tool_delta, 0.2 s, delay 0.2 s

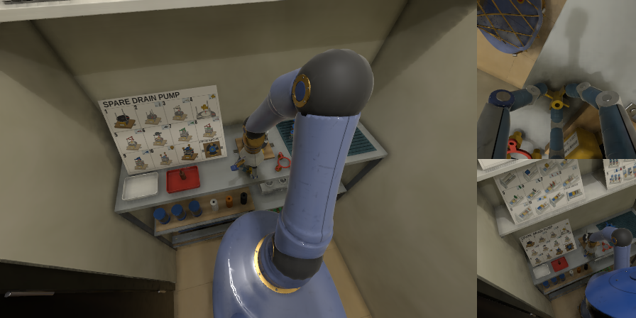R 50 657 408, 0 100 0, -24 0 97, 28, tips 0 -23 147, 19 12 147, -18 11 146. Base. Head -11 55. Camera 675, 0 82 58, 100 0 0

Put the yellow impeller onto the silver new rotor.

R499503436500500500485t500504499i498496498m500498499 B500500500
